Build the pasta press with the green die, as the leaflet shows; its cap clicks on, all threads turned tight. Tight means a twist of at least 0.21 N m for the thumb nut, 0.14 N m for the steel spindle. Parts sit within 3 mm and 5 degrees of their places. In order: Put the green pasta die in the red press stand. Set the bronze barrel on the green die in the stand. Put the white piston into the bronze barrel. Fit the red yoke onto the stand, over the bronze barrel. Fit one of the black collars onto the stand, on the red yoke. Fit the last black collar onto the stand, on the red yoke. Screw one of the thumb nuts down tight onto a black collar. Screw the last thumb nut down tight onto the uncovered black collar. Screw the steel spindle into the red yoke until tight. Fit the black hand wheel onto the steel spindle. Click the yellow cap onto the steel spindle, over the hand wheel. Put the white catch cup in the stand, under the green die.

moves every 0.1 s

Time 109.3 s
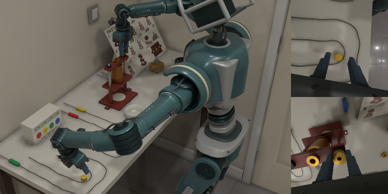C535 R476736677500600499563501578027e548681695 L441780525523594525575500434040e487697476

R498500501500556500500
R498500501501555500500e499492497
R498500501501556500500
R499501501501556500500
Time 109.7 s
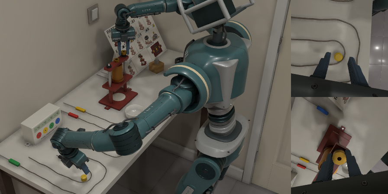C535 R476736677500600498600500510027e548679694 L441780525523594525575500434040e487698476

R499501501501556500500
R499501501501556500500
R499501501501551500500
R499500501500540500500
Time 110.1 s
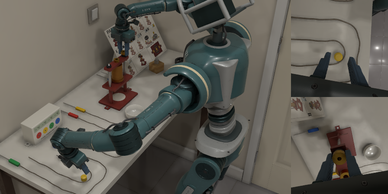C535 R476736677500600499578499437027e548677694 L441780525523594525575500434040e487698476

R499500501500526500500
R500500501500513500500
hold
hold
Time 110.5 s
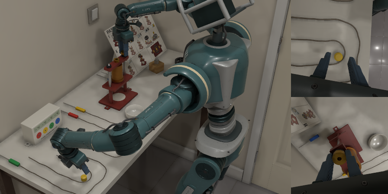C535 R476736677500600498562499421027e548677694 L441780525523594525575500434040e487698476

R499500501500501500514
hold
hold
hold
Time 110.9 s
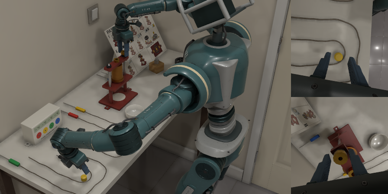C535 R475736677500600498561499421041e548677694 L441780525523594525575500434040e487698476

R501498499
R501487500
R504476501500498500504
R516477505500490500500
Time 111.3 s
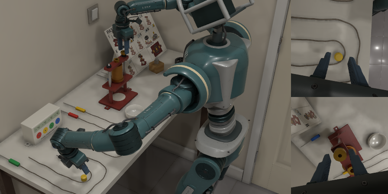C535 R476732677500600498562499421041e549675694 L441780525523594525575500434040e487698476

R530488510500481500500
R539506515500474500500
R542521516500470499500
R542531515500468499500e537513521
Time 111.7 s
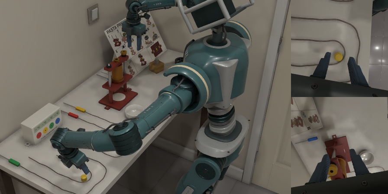C535 R489731682500600499582500442045e563676702 L441780525523594525575500434040e487698476

R539535514500469499500
R539537514500469499500
R539537514500469499500
R539537514500469500500
